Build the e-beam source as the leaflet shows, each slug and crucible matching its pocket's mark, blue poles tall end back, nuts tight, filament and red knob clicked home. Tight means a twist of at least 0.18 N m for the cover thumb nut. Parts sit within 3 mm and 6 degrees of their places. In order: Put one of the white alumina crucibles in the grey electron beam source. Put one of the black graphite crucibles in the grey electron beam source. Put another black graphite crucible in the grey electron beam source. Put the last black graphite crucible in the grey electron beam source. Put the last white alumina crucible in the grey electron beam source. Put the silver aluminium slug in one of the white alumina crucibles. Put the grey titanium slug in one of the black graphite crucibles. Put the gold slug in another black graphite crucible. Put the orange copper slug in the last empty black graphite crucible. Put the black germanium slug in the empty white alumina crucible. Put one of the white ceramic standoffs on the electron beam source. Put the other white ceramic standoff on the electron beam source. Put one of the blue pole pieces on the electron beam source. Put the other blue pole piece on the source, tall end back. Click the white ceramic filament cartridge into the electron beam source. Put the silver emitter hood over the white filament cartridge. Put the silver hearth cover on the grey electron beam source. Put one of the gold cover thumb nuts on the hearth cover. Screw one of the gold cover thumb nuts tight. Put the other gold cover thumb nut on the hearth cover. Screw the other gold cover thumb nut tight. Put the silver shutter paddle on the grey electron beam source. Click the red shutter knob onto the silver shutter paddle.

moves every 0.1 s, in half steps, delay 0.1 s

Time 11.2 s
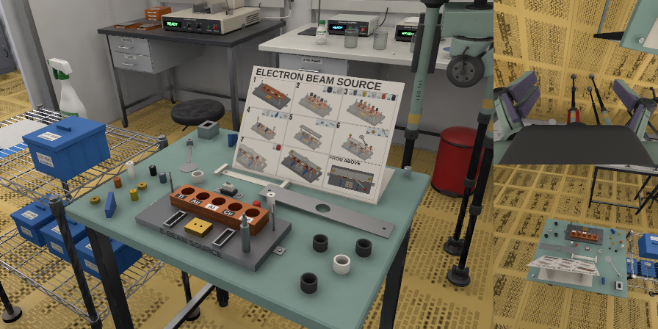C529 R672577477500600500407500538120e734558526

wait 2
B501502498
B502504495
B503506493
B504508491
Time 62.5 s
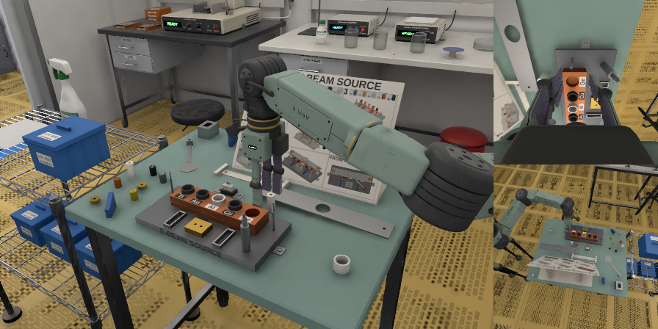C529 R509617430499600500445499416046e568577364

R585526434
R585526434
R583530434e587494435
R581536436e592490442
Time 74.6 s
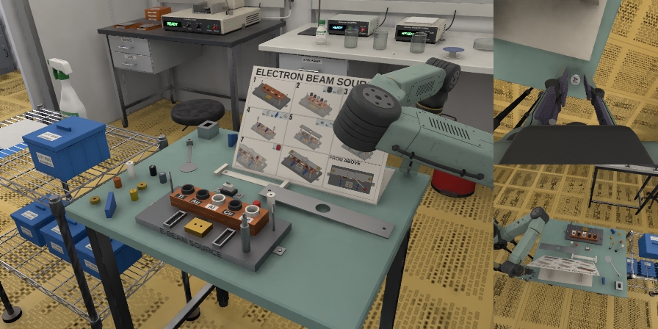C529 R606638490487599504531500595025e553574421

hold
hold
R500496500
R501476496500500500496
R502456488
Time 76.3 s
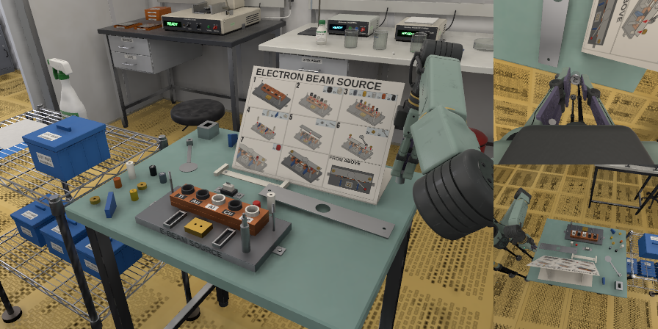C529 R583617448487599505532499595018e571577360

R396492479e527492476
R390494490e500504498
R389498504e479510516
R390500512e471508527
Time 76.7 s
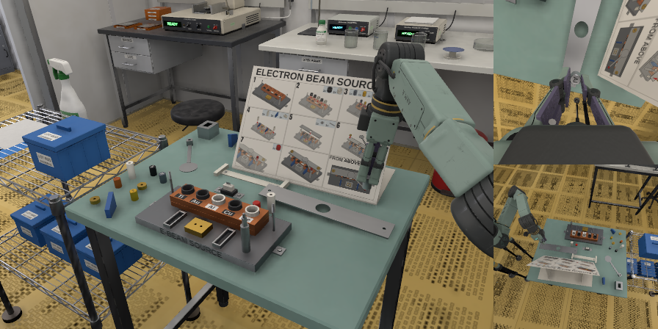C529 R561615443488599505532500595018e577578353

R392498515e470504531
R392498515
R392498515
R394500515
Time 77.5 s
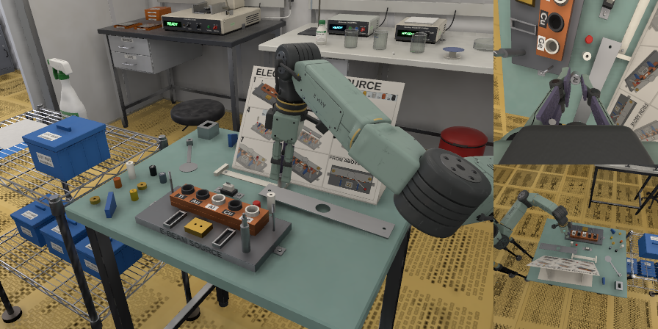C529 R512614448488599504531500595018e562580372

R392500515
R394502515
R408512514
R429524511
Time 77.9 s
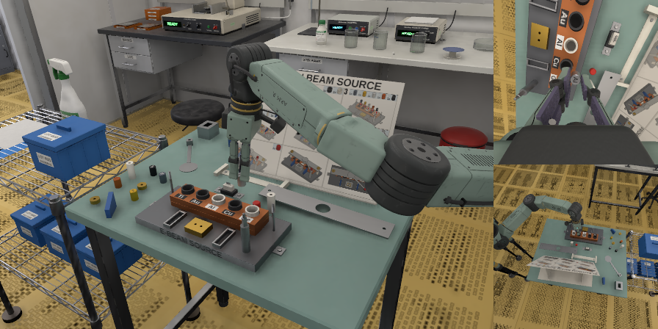C529 R489614450488599505531499595018e555580386

R454534508
R475540505
R487528504
hold
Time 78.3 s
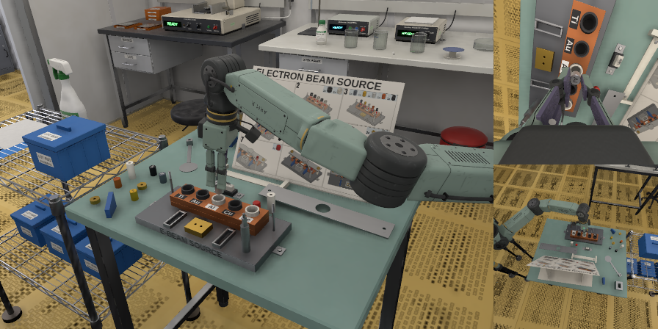C529 R481620451487599504531500595018e553583390

hold
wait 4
R500502500
R502506500
R502510500
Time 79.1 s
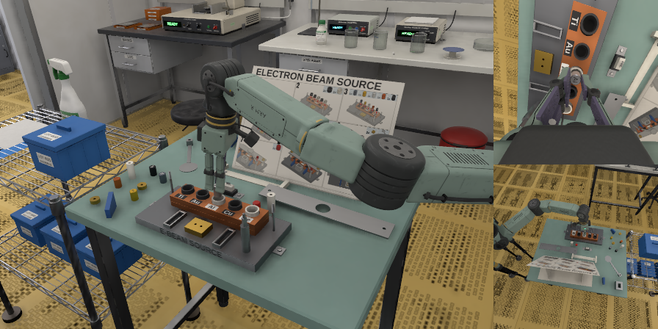C529 R480622452487599504531500595018e553584390

R500510500
R500510500
R500510500
R500510500
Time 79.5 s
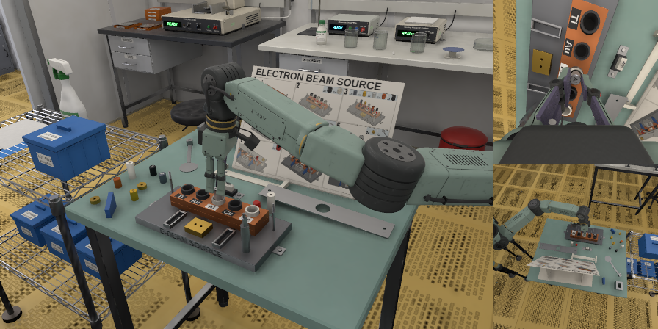C529 R481624452487599504531500595018e553585389

R500508500
R500508500
R500510500
R500510500
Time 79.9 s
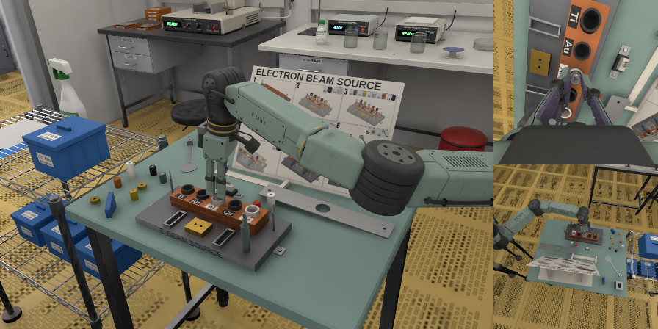C529 R481626452487599504531500595018e553586389

R500510500
R500510500
R500510500
R500508500
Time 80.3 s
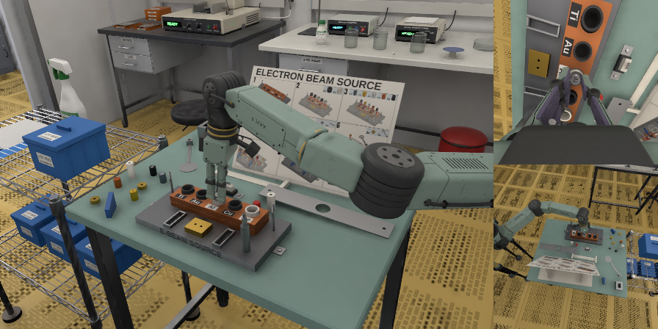C529 R481628452487599504531500595018e553587388

hold
hold
R500504500500500500511
hold
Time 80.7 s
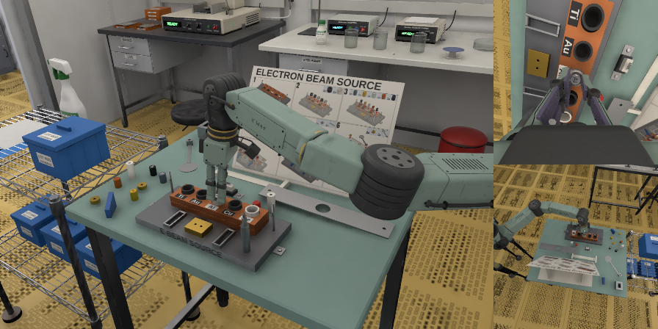C529 R481629452487599504531500595018e553587388

hold
hold
R500502502
hold
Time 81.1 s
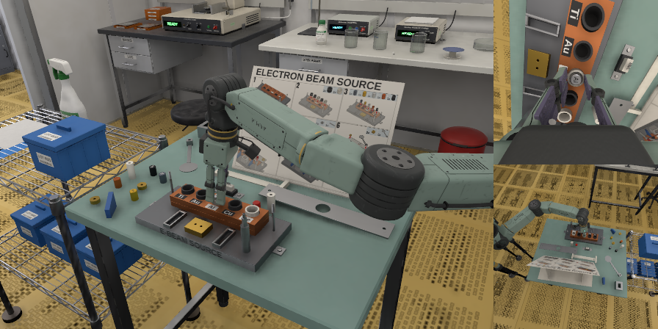C529 R481629452487599504531500595029e553587388

R502490498500490498500
R505468495501474494500
R508448489503452492505
R513442484504432489500
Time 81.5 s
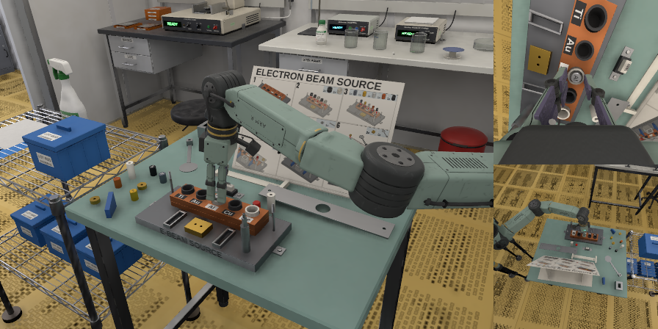C529 R481626451488599504523499597029e553586389

R516446479503422486500
R518450479500418488500
R518452479500424490500
R516456481499440492500
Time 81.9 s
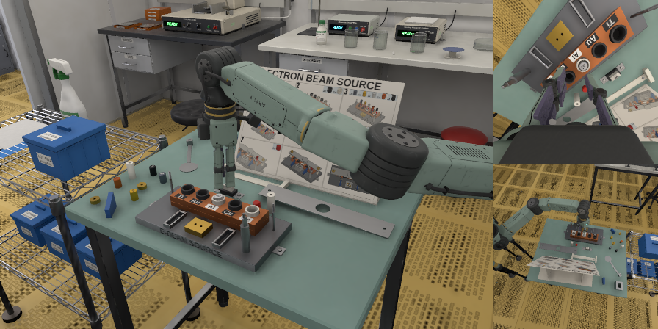C529 R485613447496600501461498592034e555577392

R511468486499460494500
R505486493499482496500
hold
hold
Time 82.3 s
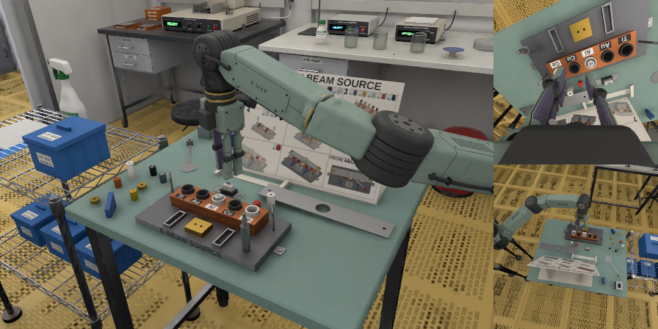C529 R487607444500600500440500580034e555575392

hold
hold
B500502499
B499505497
B498508495
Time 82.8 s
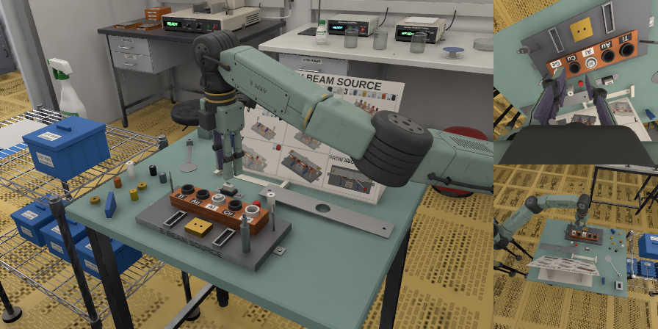C529 R487607444500600500440500580034e555575392

B498511493
B498513492
B498515490
B497517489
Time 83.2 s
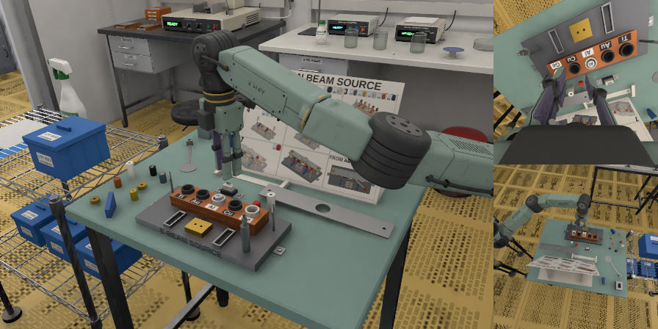C529 R486608444500600500442500581034e553575390

B496520487
B496523486
B496525485
B495527483
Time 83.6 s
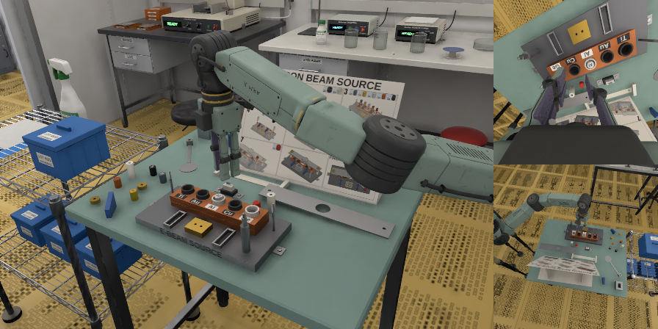C529 R485607443500600500445500583034e550575388

B495529482
B495531481
B495533479
B494535478
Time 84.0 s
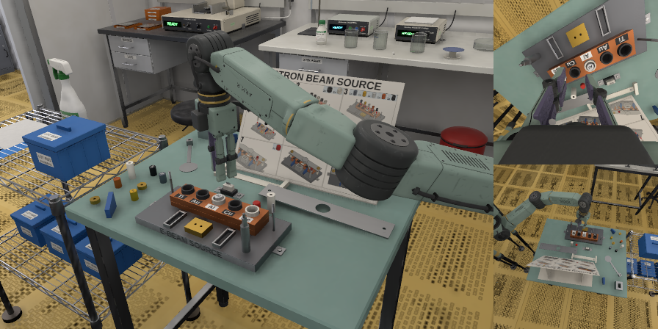C529 R484607443500600500449500586034e546575383

B494537476
B494538476
B494540475
B493541475
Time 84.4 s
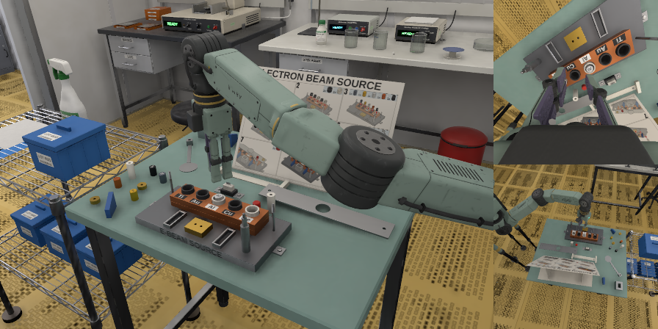C529 R482607442500600500456500590034e539575379

B493542474
B493543473
B493545472
B493544472
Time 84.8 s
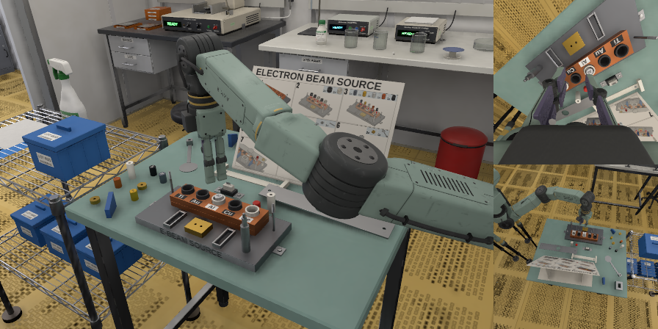C529 R479607441500600500464500593034e529575372

B493545472
B493546471
B492547470
B492546471
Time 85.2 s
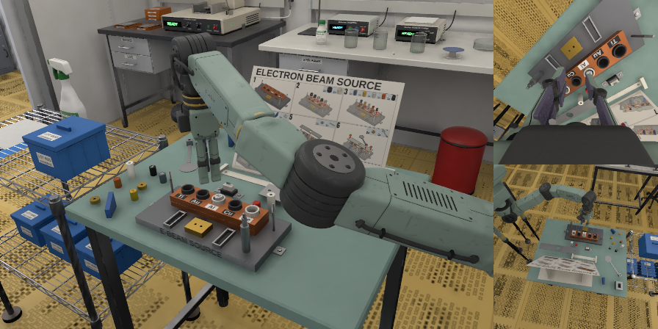C529 R476608441500600500472500596034e520575368

B492547471
B493547471
B493547471
B493546471
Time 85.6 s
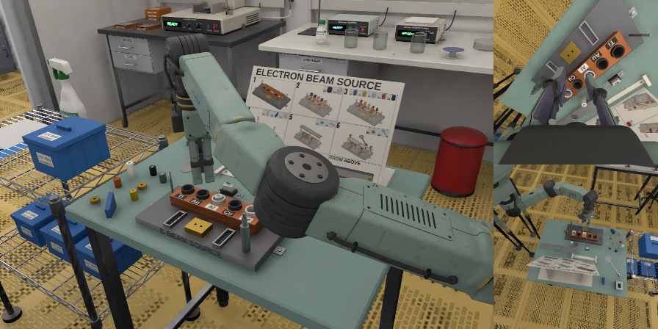C529 R473607440500600500479500598034e513575364

B493544472
B493543473
B493543473
B493543473
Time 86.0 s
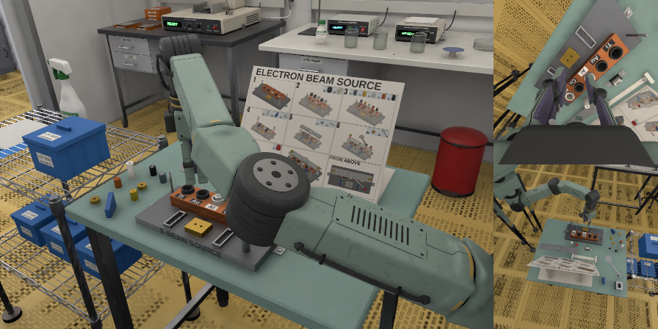C529 R470607440500600500488500599034e504575361

B493542474
B493541474
B494538476
B494538476
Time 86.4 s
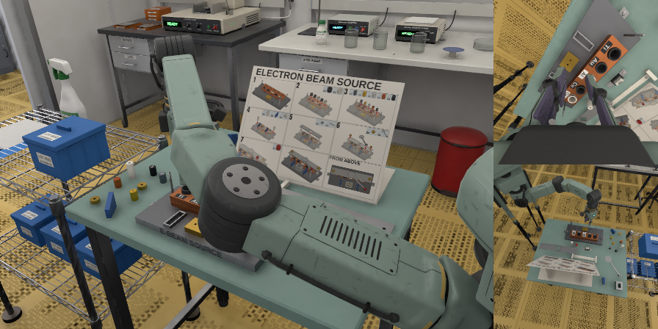C529 R468608440500600500496500600034e495575359

B494535478
B494533480
B495532480
B495529481
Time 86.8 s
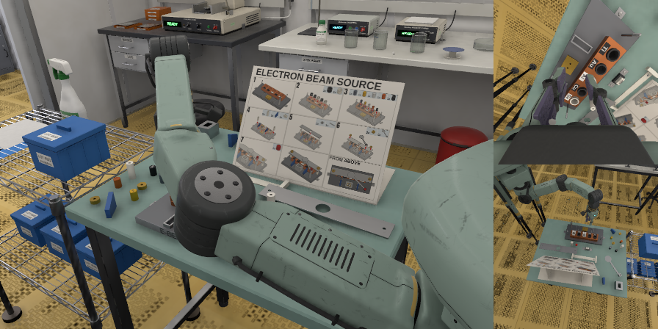C529 R465607440500600500503500600034e485575357

B496527483
B496526484
B496524485
B496521487
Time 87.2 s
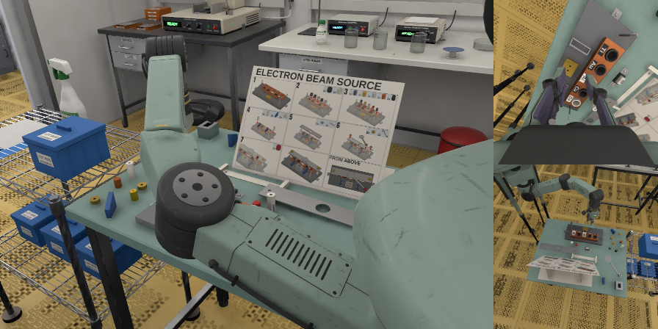C529 R464607441500600500508500600034e481575357

B497518489
B497516490
B497514491
B498511493
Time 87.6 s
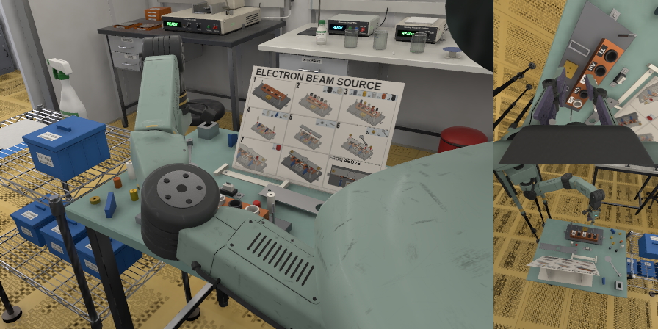C529 R463608441500600500511500599034e477575357

B499508495
B499505497
B499503498
hold
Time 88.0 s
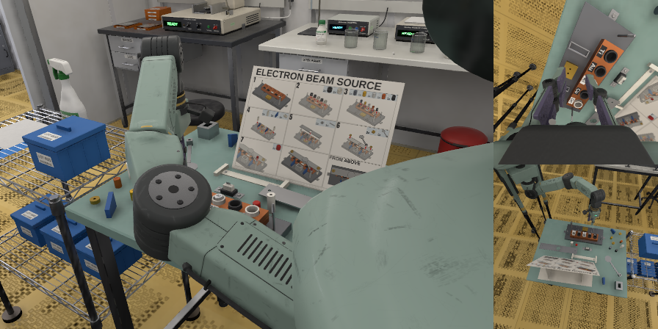C529 R462608441500600500513500599034e475575357

B500502498
B501505497
B501508495
B501510494
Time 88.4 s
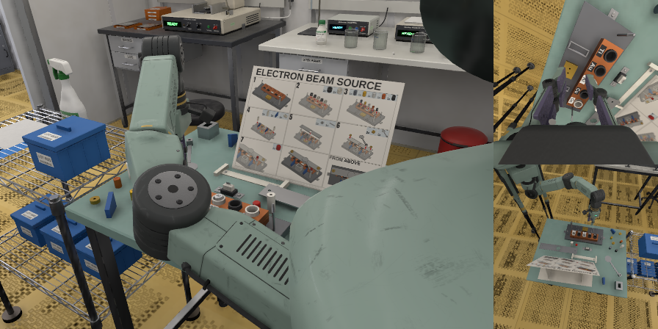C529 R462607442500600500514500599034e474575357

B501513492
B502516490
B502518488
B502520487
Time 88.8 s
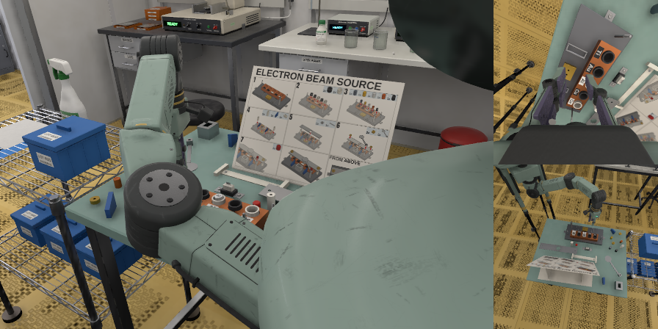C529 R461607443500600500516500599034e471575358

B503522486
B503525484
B503527482
B503529481
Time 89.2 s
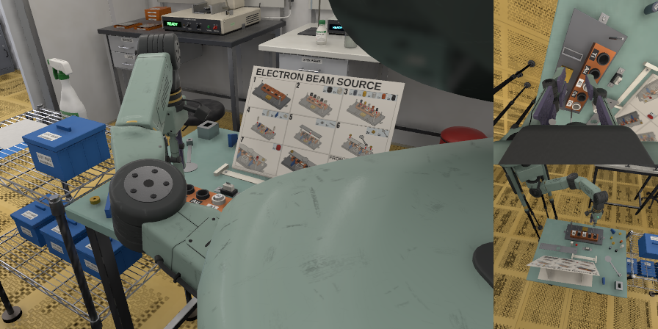C529 R460607447500600500520500598034e466575361

B504531480
B504533479
B504535478
B504536477
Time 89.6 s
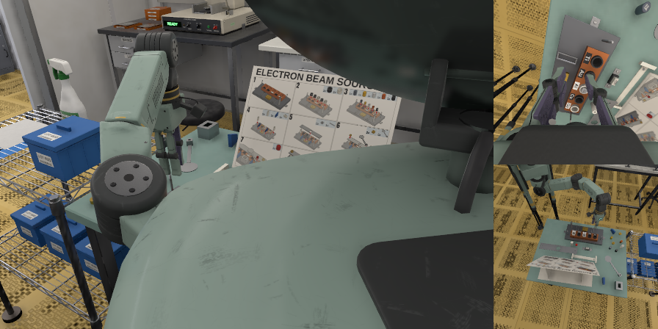C529 R458608451500600500526500597034e459575365

B505538475
B505540474
B505541474
B505542473
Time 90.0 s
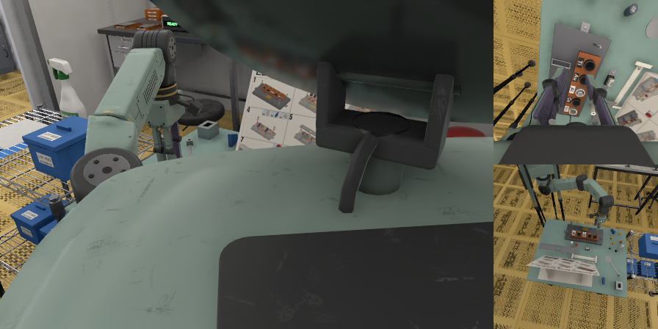C529 R456608457500600500533500594034e451575371

B506542472
B506543472
B506544471
B505545471
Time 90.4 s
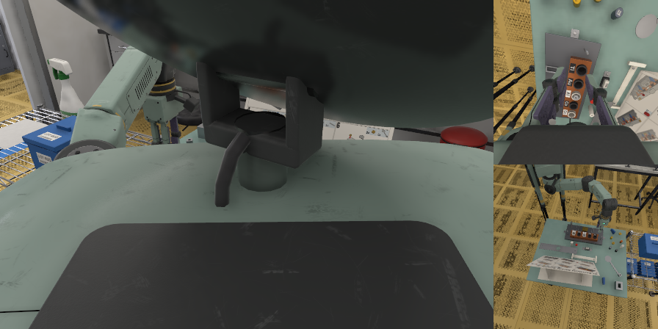C529 R454607464500600500541500591034e442575379

B505545471
B506545471
B506546470
B506547470
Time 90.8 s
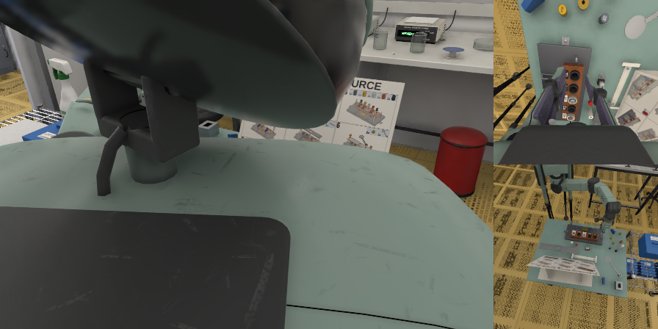C529 R452607471500600500548500587034e433575387

B506546470
B506547470
B506546471
B506546470
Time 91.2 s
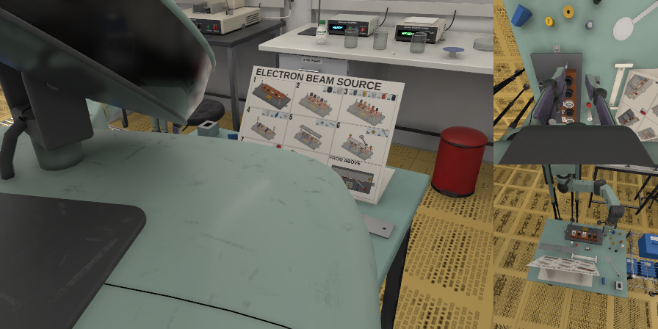C529 R452608479500600500557500582034e423575400

B505544471
B505544471
B505543472
B505541474
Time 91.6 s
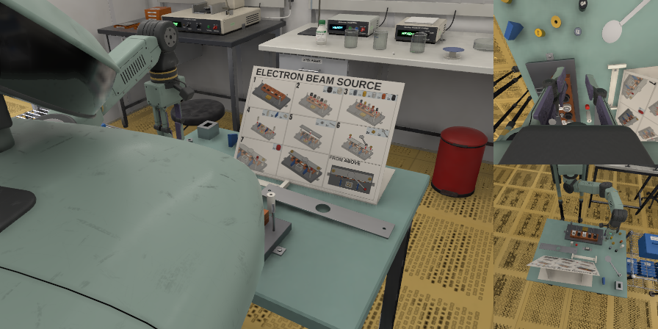C529 R452607486500600500564500577034e417575409

R502500500 B505540474
B505538475
B505538476
B504535478
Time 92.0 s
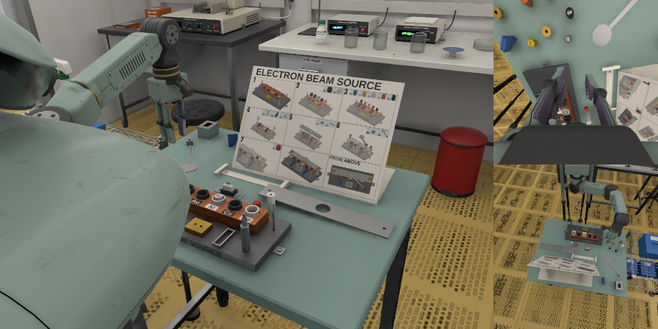C529 R453607492500600500569500572034e413575416

B504534478
B504532479
B504531480
B503528482
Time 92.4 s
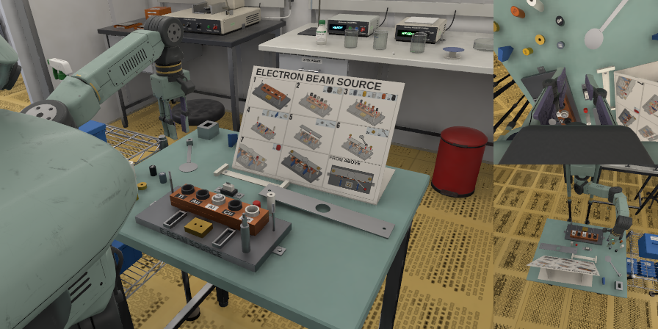C529 R453607498500600500574500567034e408575425

B503526483
B503523485
B503522486
B502519488
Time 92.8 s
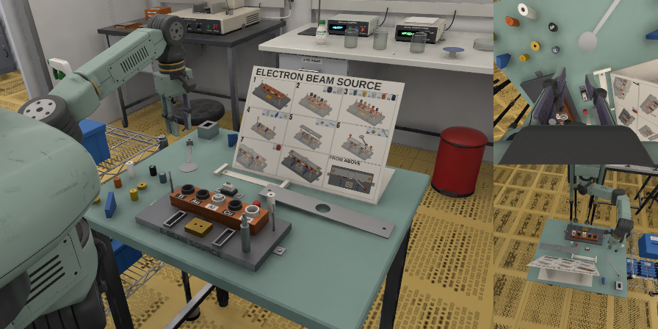C529 R454607502500600500577500564034e406575431

B502517489
B501514491
B501511492
B501509494
